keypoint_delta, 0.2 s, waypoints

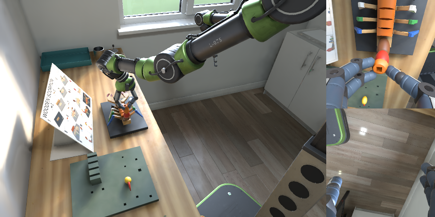R 282 644 1202, 0 100 0, -63 0 77, 126, tips 0 -75 146, 12 74 147, -12 74 147. L -158 689 802, -4 99 -16, 94 9 33, 15, tips 0 16 143, 12 -18 146, -12 -14 144. Base. Camera 851, 2 66 75, 100 -3 0

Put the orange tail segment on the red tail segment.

R498500500500501501501501501 L499502501491498494517500503t500498500i500501500m500501500 B500500500
